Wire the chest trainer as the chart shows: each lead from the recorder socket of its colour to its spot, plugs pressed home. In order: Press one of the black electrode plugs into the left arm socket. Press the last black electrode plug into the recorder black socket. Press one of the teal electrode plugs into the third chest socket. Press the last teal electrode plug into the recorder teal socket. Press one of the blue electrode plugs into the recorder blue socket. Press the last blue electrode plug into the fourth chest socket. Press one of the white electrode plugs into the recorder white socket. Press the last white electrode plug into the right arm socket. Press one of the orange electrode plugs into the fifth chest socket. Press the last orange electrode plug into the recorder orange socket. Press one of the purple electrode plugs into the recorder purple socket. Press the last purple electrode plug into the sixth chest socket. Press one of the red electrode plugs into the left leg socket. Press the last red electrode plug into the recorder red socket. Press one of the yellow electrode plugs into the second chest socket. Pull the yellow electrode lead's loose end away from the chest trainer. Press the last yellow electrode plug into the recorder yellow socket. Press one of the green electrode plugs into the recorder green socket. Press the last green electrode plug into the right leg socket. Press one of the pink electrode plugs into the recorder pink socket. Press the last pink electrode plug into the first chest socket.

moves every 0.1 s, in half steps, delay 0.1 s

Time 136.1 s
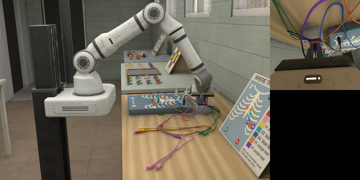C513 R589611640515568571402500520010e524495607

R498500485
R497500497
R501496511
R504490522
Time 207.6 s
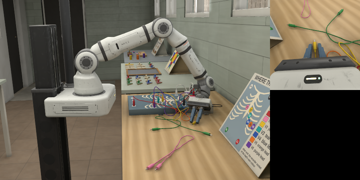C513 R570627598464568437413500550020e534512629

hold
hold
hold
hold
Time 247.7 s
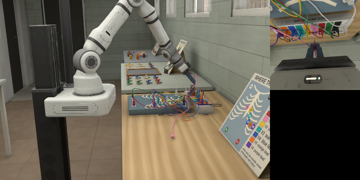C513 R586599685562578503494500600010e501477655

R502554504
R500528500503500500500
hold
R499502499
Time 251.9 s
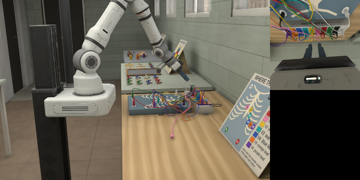C513 R574586676567574501487510599020e489466648

R471496388441478504500
R469506387438478509500
R468510386437480514500
R468510386437480519500
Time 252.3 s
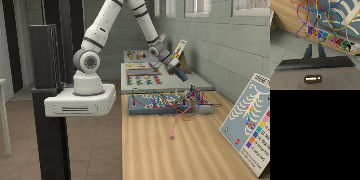C513 R568586653564574480471547583020e486463642

R468510386438482525500
R465510386439484529500
R465510386443484535500
R465510386446484540500
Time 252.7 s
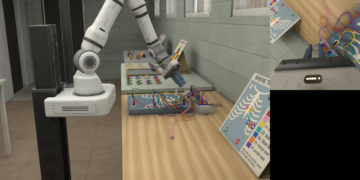C513 R561588630554573457450568553020e488463638

R463510385449486543500
R462510386450490547500
R461508388456492552500
R461510388461494556500
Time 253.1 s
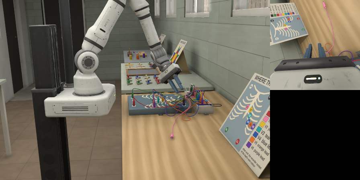C513 R553590607534570437424560526020e493464633

R459514386467496561500
R459524389473498564500
R463544397480500562500
R467564407486500557500
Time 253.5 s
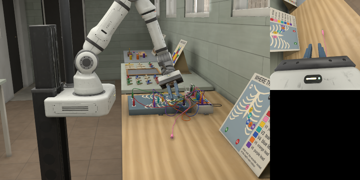C513 R545595584506566425405526515020e503470625

R474582426491502546500
R481590446495502533500
R488582468498500520500
R493566483499500510500
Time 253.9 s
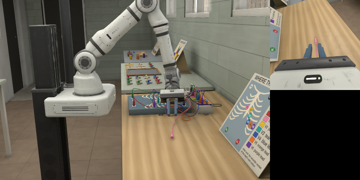C513 R541612572489562422401501515020e518486618

R498536493
hold
R500500500
R499500501500500500500
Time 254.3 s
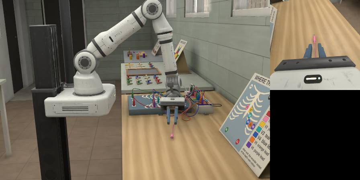C513 R540617571488562422401500515020e522490618

R500502497
R499508480
R496514462
R495522445
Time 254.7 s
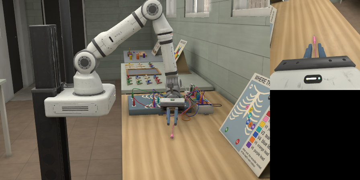C513 R540619568488562422401500515020e522491615

R495528439500498500500
R496532451
R497534470
R498526487
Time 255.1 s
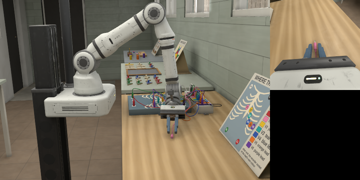C513 R539625558488562422401500515020e525497607

R500518494
hold
R501508499500500500479
hold
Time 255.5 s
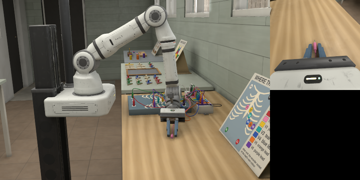C513 R539626557488561422401500515020e526498606

R501508499
hold
hold
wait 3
R504480498
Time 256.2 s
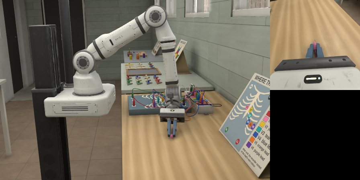C513 R538626558488561422401499515011e526499606

R504448498
R500408500
R496386510500502497500
R499378526499506489500
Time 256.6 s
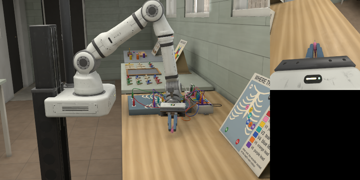C513 R539614557489562422401500514011e517485608

R498384544499510477500
R496406574500518460500
R496432601501524448500
R500456618505526440500
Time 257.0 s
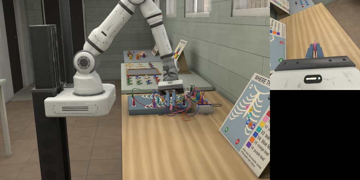C513 R539592569495563423405521523011e500468618

R500468623508528437500
R499476625512528436500
R498480626515528435500
R499484625519528437500
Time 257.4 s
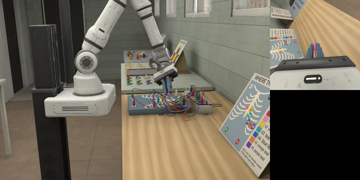C513 R539585594510566426429557542011e489462631

R501486626522530439500
R501488626526530440500
R501492626529532443500
R500496623533532444500
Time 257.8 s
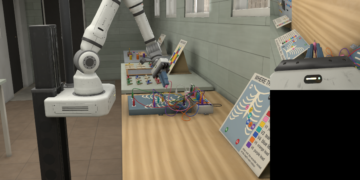C513 R539582620525569433469572562011e480459640

R500498623534534447500
R500500623537536450500
R499504622540538452500
R499506622541540456500
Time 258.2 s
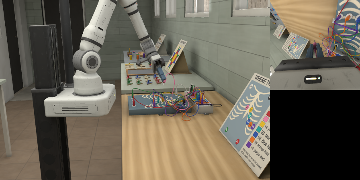C513 R538581645537573442512558581011e476460649

R497510621543540458500
R499514622543542461500
R499522616542542465500
R500546599536536471500
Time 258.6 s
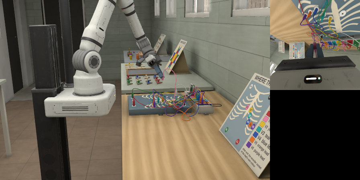C513 R538583670543576452549525584011e475463658

R499574577528530477500
R500594548518518486500
R502596525509510492500
R501584508505504497500
